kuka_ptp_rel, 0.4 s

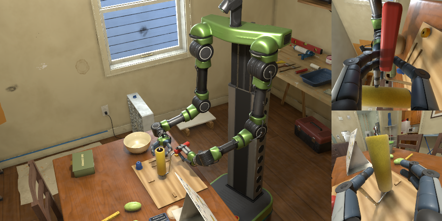R joints 20 -4 82 86 -96 -11, 539 -152 917, 81 59 -6, 59 -81 1, 59, tips 0 -39 145, 12 38 147, -12 38 146. L joints -17 -3 86 52 -71 -85, 426 -106 894, 2 -100 3, 0 -3 -100, 23, tips 0 20 144, 12 -20 146, -12 -20 146. Torso joints 673. Base. Camera 1495 1147 2166, -54 -67 -51, -75 66 -8

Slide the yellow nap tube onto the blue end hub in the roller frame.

R: PTP_REL {A1 -0.96, A2 -4.84, A3 5.43, A4 -2.91, A5 22.99, A6 12.24}
R: GRIP(56.0)
R: SET_thumb({thumb_x 0.0, thumb_y -0.3, thumb_z 0.0})
R: SET_index({index_x 0.0, index_y -0.8, index_z -0.2})
R: SET_middle({middle_x 0.0, middle_y -1.3, middle_z 0.3})
L: PTP_REL {A1 0.00, A2 0.04, A3 -0.06, A4 0.00, A5 0.00, A6 0.00}
L: GRIP(8.9)
